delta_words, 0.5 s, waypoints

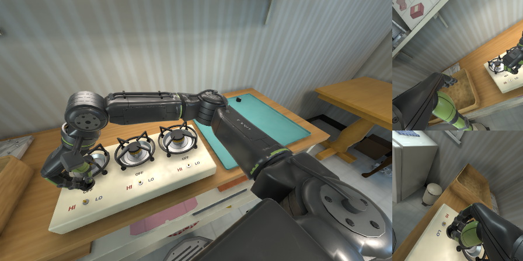R -312 348 168, -1 100 -1, -93 -1 -37, 6, tips 15 35 124, 24 57 125, 5 56 125, -10 43 56, -22 42 51. L -477 73 -44, 0 100 0, 52 0 -85, 96, tips 15 12 123, 21 -106 124, 4 -106 125, -13 -107 122, -28 -104 102. Base. Head -32 43. Camera 1362, 0 68 73, 100 0 0

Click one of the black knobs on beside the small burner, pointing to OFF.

R left 33 down 22 near 22 ccw 1 close 6t500517494i499492497m500490495r500499500l500500500 L right 1 down 1 B500500500
